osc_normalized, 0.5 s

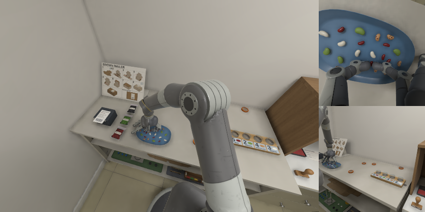R 379 472 8, 0 0 -100, -44 90 0, 3, tips 0 -16 158, 30 124 157, 0 11 160, -30 125 157. Base. Camera 10 195 764, 60 33 -73, 48 -88 0

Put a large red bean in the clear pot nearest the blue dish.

[0.000, 0.000, 0.154, 0.000, 0.000, 0.000, 1.00, 0.000, 0.018, -0.007, 0.000, -0.082, 0.064, 0.000, -0.014, -0.013, 0.000, -0.084, 0.064, 0.000, 0.000, 0.000]
